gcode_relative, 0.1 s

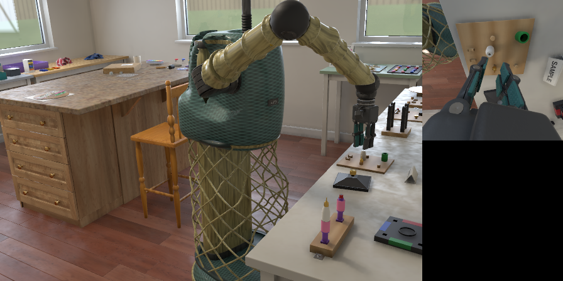R 547 136 91, 2 -2 -100, 100 -5 2, 30. Base. Camera 1441 -1271 655, -76 57 -32, 62 79 -5

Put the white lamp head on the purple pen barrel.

G91 G1 X-2.6 Y5.5 Z-3.1 A0.3 B0.2 C0.3 S29.7
